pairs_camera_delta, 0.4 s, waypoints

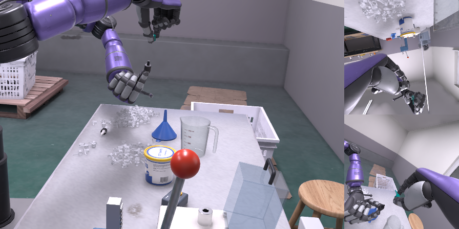R -63 -307 1553, 4 72 69, 53 -60 60, 0, tips 38 63 218, 37 102 222, 10 60 133, -16 57 117, -35 59 110. L -121 -177 1671, 45 -56 -70, 24 -68 70, 0, tips 38 -70 218, 37 -104 223, 10 -60 133, -16 -58 117, -34 -59 110. Camera 1457, 6 -94 -34

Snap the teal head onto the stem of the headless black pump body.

R: position x=+0 y=+0 z=+0 rotation rx=+0.0 ry=-0.1 rz=+0.0 grip=+1 thumb thumb_x=+2 thumb_y=+11 thumb_z=-3 index index_x=-1 index_y=-10 index_z=-4 middle middle_x=+0 middle_y=+0 middle_z=+0 ring ring_x=-1 ring_y=+0 ring_z=+0 little little_x=+2 little_y=+0 little_z=+0 | L: position x=+30 y=-47 z=-34 rotation rx=+1.2 ry=+3.8 rz=-5.9 grip=+1 thumb thumb_x=+2 thumb_y=-12 thumb_z=-4 index index_x=-1 index_y=+9 index_z=-2 middle middle_x=+0 middle_y=+0 middle_z=+0 ring ring_x=+0 ring_y=+1 ring_z=+0 little little_x=+2 little_y=+0 little_z=+0
